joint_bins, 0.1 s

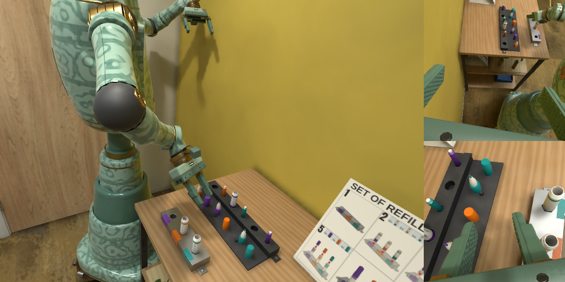R joints 16 72 -74 123 23 -97 -25, 287 -437 141, 48 -52 -71, -72 -69 1, 42. L joints 54 71 -20 119 -87 98 -61, 361 243 564, 16 -75 -64, -98 -18 -3, 110. Torso joints 495. Base. Camera 121 -985 636, 26 85 -46, 97 -23 12

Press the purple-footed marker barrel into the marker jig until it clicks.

137 116 129 119 134 126 119 96 128 128 128 128 128 128 128 255 128 128 128 128
